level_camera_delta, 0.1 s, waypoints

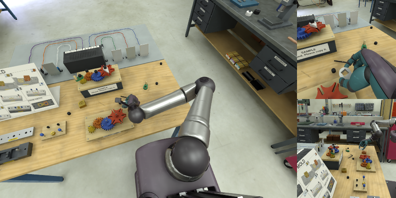R -146 717 422, -57 79 21, 35 0 94, 16, tips 15 26 124, 16 69 125, 6 45 62, -10 43 56, -22 41 51. Base. Camera 836, 0 85 53, 100 0 0

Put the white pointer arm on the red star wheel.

R453502450500502500485t501514497i501487497m500500500r500499500l500500500 B500501500
